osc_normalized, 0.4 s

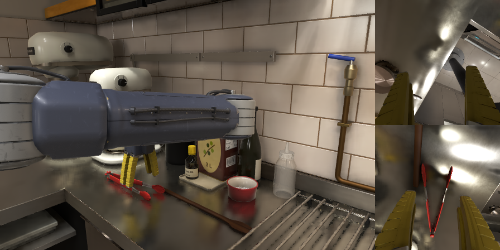R 555 -239 51, 4 6 -100, -86 51 0, 91. L 400 250 283, 0 0 -100, -4 -100 0, 110. Camera -278 -540 453, 96 16 -24, 16 -99 -1

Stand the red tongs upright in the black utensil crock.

[0.083, 0.068, 0.003, -0.004, 0.002, 0.043, -0.64, 0.001, 0.000, 0.000, 0.000, 0.000, 0.000, -1.00]
